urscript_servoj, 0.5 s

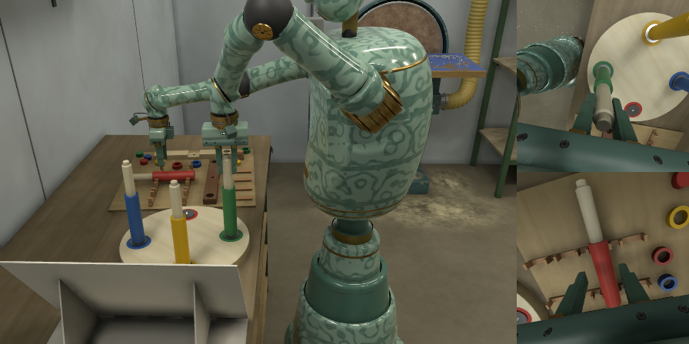R joints 69 26 -60 58 97 -110 64, 592 -251 100, 1 0 -100, -6 -100 -1, 47. L joints 140 15 -141 121 137 -52 170, 372 115 231, 0 1 -100, 100 -7 0, 23. Torso joints 392. Base. Camera 360 1213 769, -5 -89 -45, -100 7 -2
servoj([1.1957, 0.4465, -1.0548, 1.0051, 1.6869, -1.9235, 1.1242]) # right
rq_move(146) # right
servoj([2.4517, 0.2576, -2.4604, 2.1056, 2.3881, -0.9074, 2.9733]) # left
rq_move(201) # left
set_torso([0.392])
set_base([0.000, 0.000, 0.0000])

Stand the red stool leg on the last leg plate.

servoj([1.1463, 0.4150, -1.0590, 0.9368, 1.6191, -1.8338, 1.0335]) # right
servoj([2.2913, 0.3999, -2.2730, 2.0953, 2.2753, -1.1478, 2.3533]) # left
rq_move(255) # left
set_base([0.000, 0.000, -0.0001])
